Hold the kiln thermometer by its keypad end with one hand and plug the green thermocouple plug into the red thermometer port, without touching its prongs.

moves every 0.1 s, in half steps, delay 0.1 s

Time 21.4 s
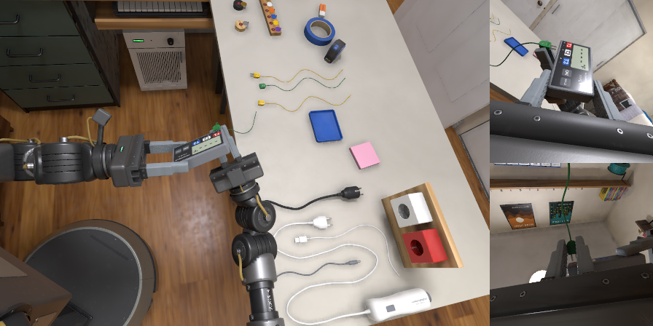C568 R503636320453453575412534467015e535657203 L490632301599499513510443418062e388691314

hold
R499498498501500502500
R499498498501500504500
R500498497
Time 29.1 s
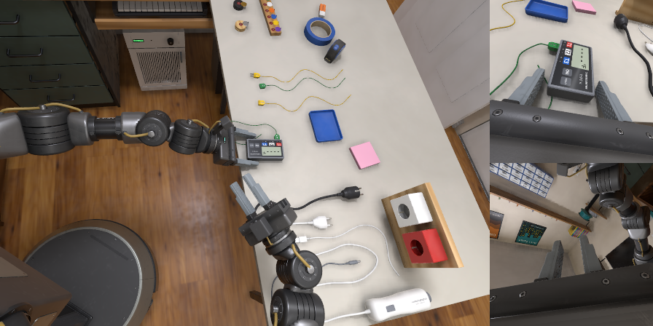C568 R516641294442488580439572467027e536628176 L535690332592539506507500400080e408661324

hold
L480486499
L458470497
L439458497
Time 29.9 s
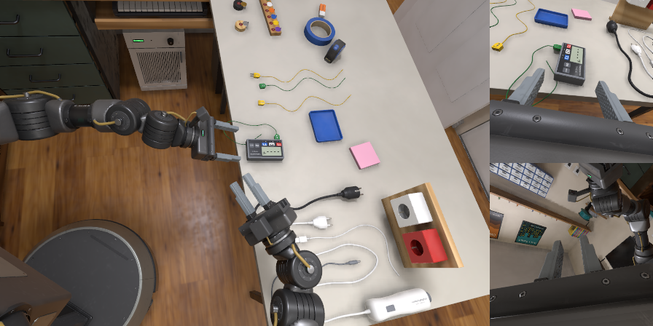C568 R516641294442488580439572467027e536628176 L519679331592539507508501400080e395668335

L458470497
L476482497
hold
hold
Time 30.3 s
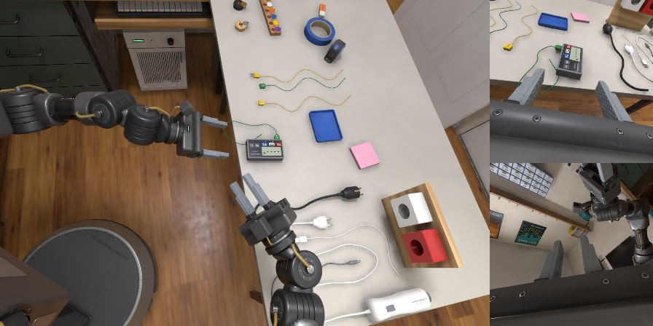C568 R516641294442488580439572467027e536628176 L512674331592539507507500400080e389670340

hold
hold
hold
hold
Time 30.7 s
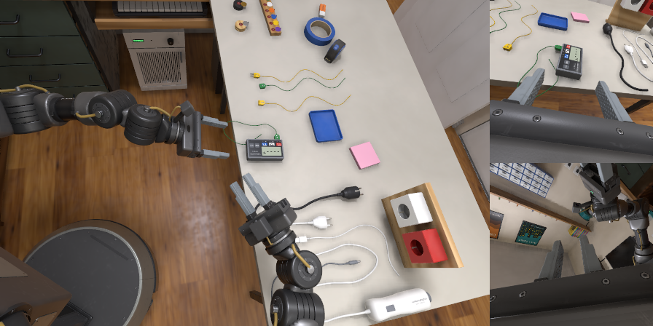C568 R516641294442488580439572467027e536628176 L512674331592539507507500400080e389670339

hold
hold
hold
hold
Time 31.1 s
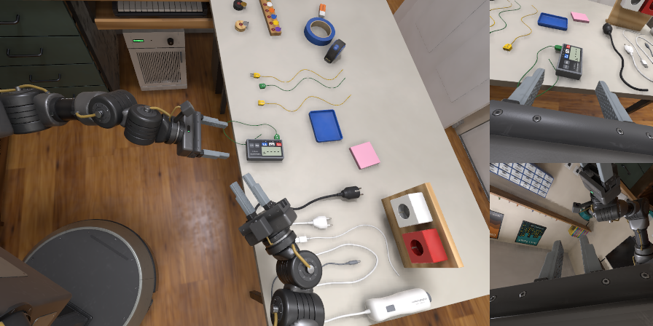C568 R516641294442488580439572467027e536628176 L512674331592539507507500400080e389670339

done
